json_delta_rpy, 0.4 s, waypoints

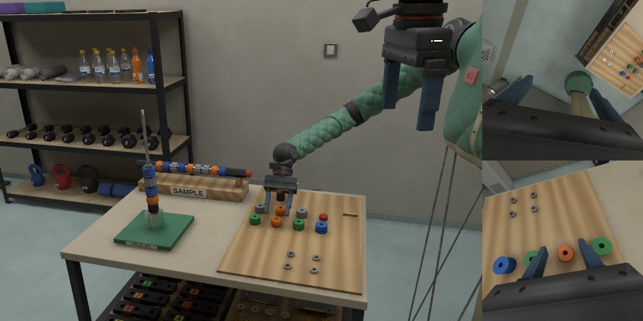R 669 -159 844, 24 67 -71, 94 -33 0, 59. L 574 445 1343, 0 0 -100, 0 -100 0, 110. Base. Camera 860 1014 1503, -6 -93 -37, -100 7 -2

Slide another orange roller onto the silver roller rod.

{"right": {"position": {"x": 0.2, "y": 0.2, "z": -34.7}}, "left": {"position": {"x": -0.1, "y": 0.0, "z": 0.1}}, "base": {"forward": 0.0, "left": 0.1, "turn_left": 0.0}}
